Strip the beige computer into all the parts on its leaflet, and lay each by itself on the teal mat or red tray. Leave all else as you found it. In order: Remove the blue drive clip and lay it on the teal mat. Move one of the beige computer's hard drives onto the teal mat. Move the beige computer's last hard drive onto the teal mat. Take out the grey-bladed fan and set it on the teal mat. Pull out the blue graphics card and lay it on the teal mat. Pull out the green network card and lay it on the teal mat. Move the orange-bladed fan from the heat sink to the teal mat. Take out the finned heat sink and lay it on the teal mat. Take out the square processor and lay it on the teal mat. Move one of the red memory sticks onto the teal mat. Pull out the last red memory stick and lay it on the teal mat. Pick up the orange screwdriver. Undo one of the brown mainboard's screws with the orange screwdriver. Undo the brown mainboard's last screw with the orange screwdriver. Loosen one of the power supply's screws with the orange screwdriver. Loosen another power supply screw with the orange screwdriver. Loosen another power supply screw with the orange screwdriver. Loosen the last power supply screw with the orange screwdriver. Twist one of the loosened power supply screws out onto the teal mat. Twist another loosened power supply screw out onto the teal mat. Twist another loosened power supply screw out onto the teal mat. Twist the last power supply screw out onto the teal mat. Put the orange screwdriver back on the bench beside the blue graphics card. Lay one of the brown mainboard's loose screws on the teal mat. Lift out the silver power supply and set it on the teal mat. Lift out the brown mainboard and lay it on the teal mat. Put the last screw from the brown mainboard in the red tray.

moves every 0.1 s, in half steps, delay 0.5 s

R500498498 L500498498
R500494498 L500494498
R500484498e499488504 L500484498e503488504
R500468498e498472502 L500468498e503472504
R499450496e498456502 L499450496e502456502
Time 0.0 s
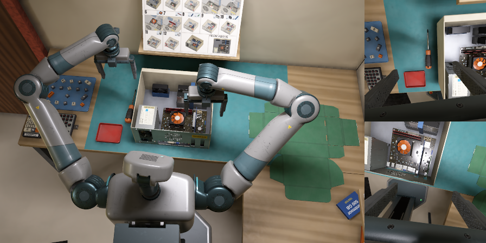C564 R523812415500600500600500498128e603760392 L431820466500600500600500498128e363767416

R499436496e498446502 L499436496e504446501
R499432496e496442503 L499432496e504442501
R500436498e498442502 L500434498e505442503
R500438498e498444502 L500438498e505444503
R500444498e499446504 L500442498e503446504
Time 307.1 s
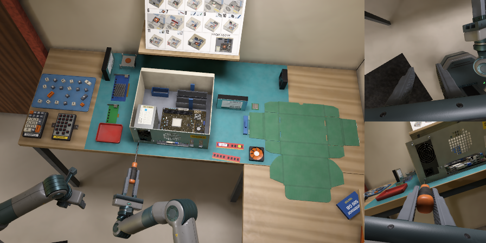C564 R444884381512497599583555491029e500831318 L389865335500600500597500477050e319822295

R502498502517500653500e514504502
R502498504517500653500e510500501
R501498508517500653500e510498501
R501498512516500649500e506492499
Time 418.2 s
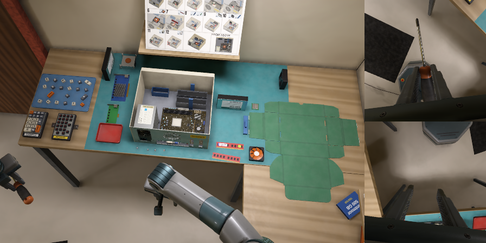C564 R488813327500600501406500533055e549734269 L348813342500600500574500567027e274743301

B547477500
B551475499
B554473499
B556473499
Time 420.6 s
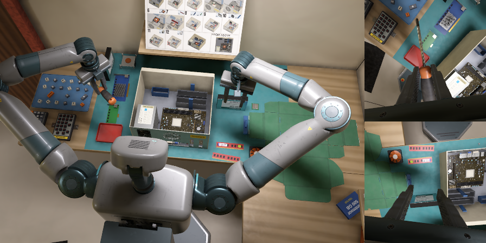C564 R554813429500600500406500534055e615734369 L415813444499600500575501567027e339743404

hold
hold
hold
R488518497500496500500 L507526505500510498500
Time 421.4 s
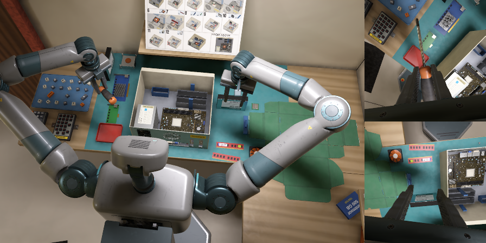C564 R554813429500600500406500534055e615734370 L415813445500600500575500567027e340743405

L534624536502546486500e519568542
L536626536502546486500e519572542
L536626536504546485500e523574542
R500500498 L536628538505546487500e525578541
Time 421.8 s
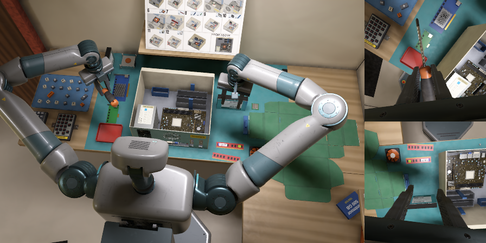C564 R551819429500600500405500531055e614735373 L417823447502600499582499558027e341747408

L536628538507546487500e531578541
L536628538506546485500e533578539
L536628538508546485500
L534624536508544485500
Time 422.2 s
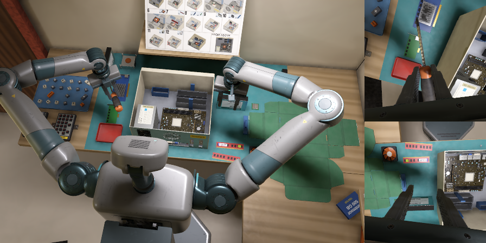C564 R549823430500600500404500528055e612736376 L423843454509600498593493536027e343758414

L532618531509542487500
L525596523507532489500
L518574514507522493500
L509550507
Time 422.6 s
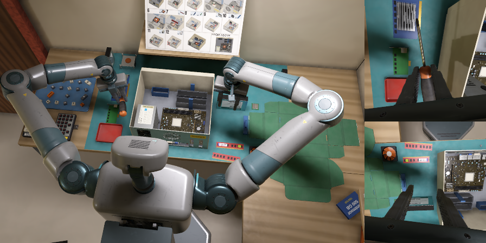C564 R549823430500600500404500528055e613736376 L429863460515599496598485512027e348769421

L504536502504506498500
hold
L500510498
L500502498500500500500
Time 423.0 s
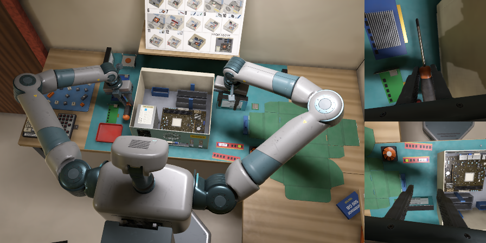C564 R549823430500600500404500528055e613736376 L433881465521598496597479490027e352782425

hold
hold
L500498498500500500514
hold
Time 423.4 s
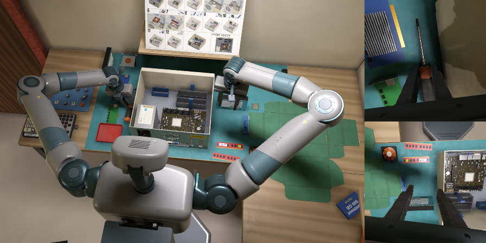C564 R549823430500600500404500528055e613736376 L434887466522597497596477486027e354786426

hold
hold
hold
hold
hold
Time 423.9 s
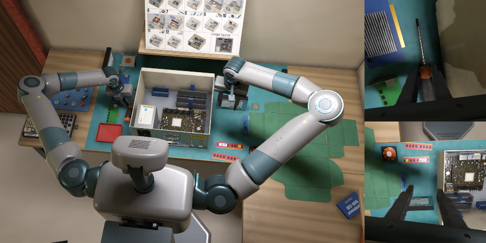C564 R549823430500600500404500528055e613736376 L434888466522597497596478486038e354787426

hold
L498498498
hold
hold
hold
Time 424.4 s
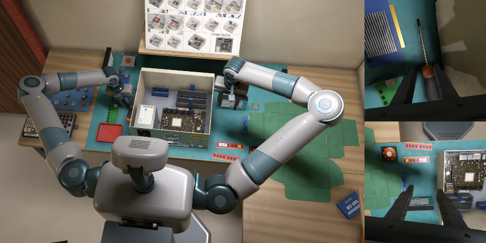C564 R549823430500600500404500528055e613736376 L434887466522597497596477486041e354787426

hold
L500474500
L500446500e498468502
L500418500500500502500
L500402498
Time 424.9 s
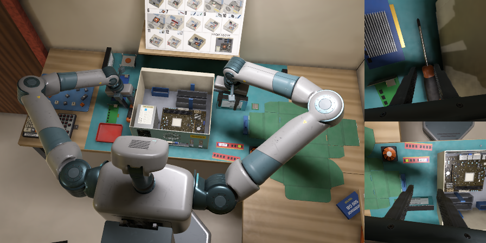C564 R549823430500600500404500528055e613736376 L434887466522597497596477486041e354787426

L500384496501500506500
L500370498501498508500
L500362498501498510500e508422497
L500360498501498512500e514418498
